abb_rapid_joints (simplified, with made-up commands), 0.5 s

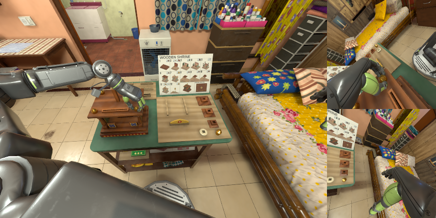R joints 104 73 -69 123 -101 100 -119, 409 -320 1183, 0 0 -100, 96 -26 0, 96, tips 15 -12 123, 21 106 124, 4 106 125, -13 107 122, -28 104 102. L joints 101 74 -110 108 121 -57 -59, 403 272 980, 0 1 -100, -17 99 1, 16, tips 16 -32 123, 23 -63 124, 5 -64 124, -10 -43 56, -22 -41 51. Torso joints 453. Base. Head 18 50. Camera 94 24 1417, 61 20 -77, 31 -95 0
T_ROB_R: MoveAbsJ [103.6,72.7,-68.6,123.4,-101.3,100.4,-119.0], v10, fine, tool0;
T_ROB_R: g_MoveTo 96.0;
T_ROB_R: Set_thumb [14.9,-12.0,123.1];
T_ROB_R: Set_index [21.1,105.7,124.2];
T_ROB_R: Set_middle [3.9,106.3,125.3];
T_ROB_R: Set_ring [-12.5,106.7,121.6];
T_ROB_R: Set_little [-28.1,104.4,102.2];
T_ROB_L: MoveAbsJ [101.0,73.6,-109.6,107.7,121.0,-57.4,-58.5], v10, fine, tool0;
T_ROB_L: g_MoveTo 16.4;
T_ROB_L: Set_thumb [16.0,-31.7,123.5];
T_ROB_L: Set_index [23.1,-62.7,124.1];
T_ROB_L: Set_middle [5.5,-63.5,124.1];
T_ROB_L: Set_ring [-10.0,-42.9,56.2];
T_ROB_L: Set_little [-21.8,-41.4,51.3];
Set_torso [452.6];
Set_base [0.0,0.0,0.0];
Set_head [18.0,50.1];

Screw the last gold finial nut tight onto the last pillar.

T_ROB_R: MoveAbsJ [103.4,73.1,-68.7,123.8,-101.5,100.1,-118.9], v10, fine, tool0;
T_ROB_L: MoveAbsJ [94.4,53.5,-103.5,88.0,127.1,-93.9,-111.7], v200, fine, tool0;
T_ROB_L: g_MoveTo 1.6;
T_ROB_L: Set_thumb [15.5,-52.9,115.5];
T_ROB_L: Set_index [21.8,-55.0,121.7];
T_ROB_L: Set_middle [5.4,-52.9,119.8];
T_ROB_L: Set_ring [-10.1,-43.2,56.1];
T_ROB_L: Set_little [-21.4,-41.4,51.3];
Set_torso [455.2];
